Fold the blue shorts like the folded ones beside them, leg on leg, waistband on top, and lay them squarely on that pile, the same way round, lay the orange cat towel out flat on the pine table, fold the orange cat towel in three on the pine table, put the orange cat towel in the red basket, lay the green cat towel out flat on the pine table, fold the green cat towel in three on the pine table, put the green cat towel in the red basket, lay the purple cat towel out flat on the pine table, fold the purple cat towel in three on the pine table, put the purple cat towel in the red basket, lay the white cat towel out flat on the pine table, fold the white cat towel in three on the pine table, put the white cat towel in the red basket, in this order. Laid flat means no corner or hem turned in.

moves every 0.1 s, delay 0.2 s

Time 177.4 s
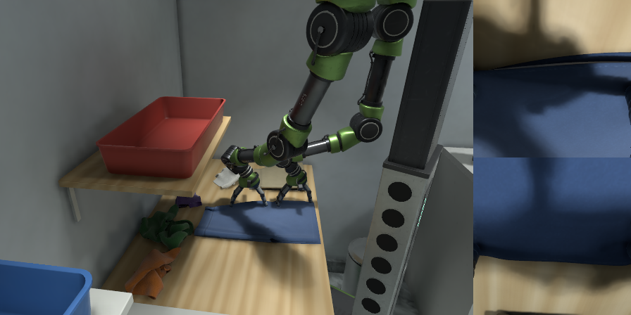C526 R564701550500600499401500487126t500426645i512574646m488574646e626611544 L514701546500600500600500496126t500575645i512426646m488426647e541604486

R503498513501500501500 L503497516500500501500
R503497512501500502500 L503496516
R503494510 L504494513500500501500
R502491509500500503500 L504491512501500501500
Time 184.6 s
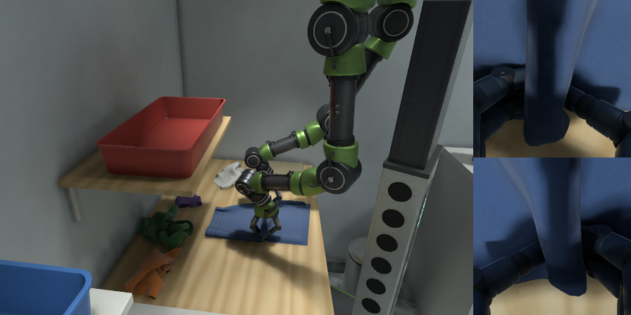C526 R535702546500600500401500514009t500490638i512516642m488516642e592603545 L528702494500600501599501487009t500509637i512484642m488484642e573610449

R503503500t500495503i500501502 Lt500505504i500499502m500500502
Rt500496503m500502502 L501503499m500499502
Ri500501502 Lt500503502i500498501
Rt500496502i500502502 L501502499t500503502i500498502m500498502
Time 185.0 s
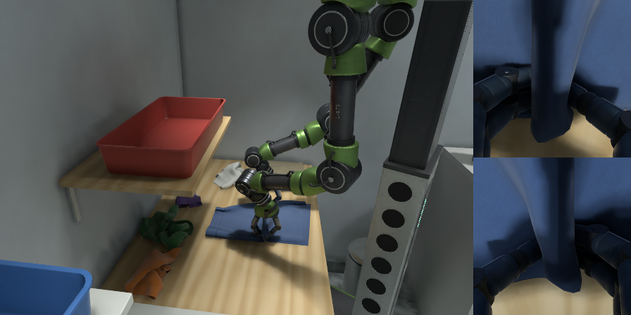C526 R535702546500600500401500514012t500486642i512516644m488516645e592603545 L528702494499600501599501487014t500515643i512484644m488484644e573610449

Rt500496502
R503503500m500502501
Rt500496502
hold
Rt500496502
hold
Lt500502501
hold
Rt500503499i500497500m500496499 Lt500494498i500503499m500503499
R502503500t500513494i500489497m500488496 Lt500483493i500511496m500512496
R502502500t500523487i500480492m500480491 L501502500t500473486i500520492m500520492
Rt500524486i500479491m500479491 Lt500474485i500521491m500521491
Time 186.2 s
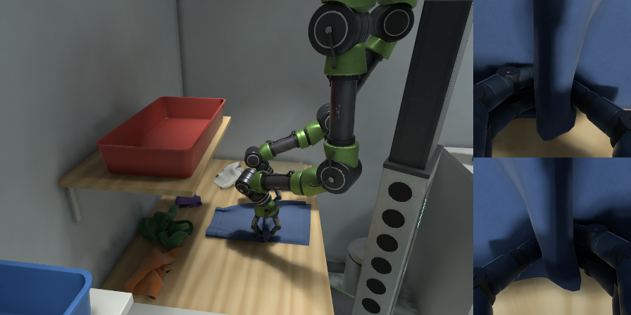C526 R535702546500600500401500514012t500487643i512515645m488516645e592603546 L528702494499600501599501487014t500515644i512485645m488485645e573610449

Lm500520491
R502502499 Li500520491
Ri500481492
hold
R503503500
hold
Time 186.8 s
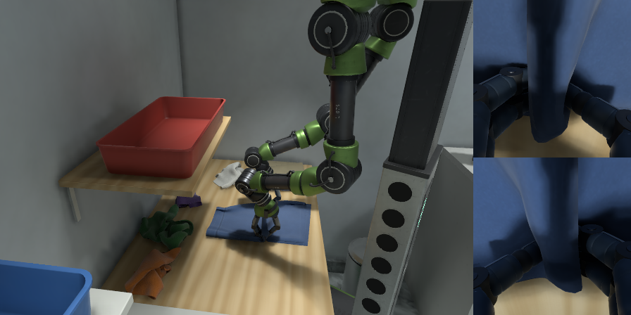C526 R535702546500600500401500514004t500490641i512512644m488511644e592603545 L528701495499600501599501487005t500510641i512487644m488488644e573610449

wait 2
R502497500500500502500 L501496499500500502500
R502490500501500504500 L501490499500500504500
R502480499501500507500 L501480499500500507500
R502471499501500509500 L502473499501500509500
R502466499502500511500t500522487 L501467499501501511500
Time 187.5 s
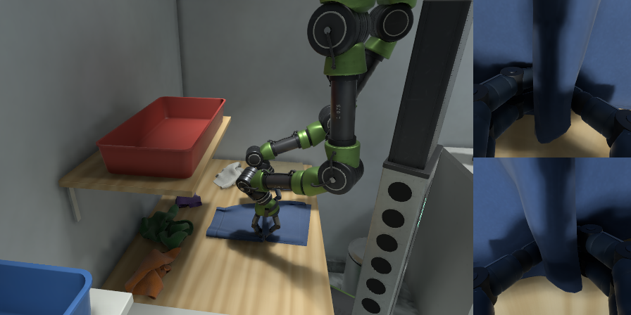C526 R535699546496600501401496514004t500490641i512511644m488511644e598605545 L528699494496600501599505487005t500510641i512488644m488488644e576610447

R501464500502500512500 L501466499502501512500
R500464500502500512500i500481491 L500465500502500512500t500478487
R499465500502500512500m500481491 L499466500502500512500
R499465501502500512500 L498466501502500512500
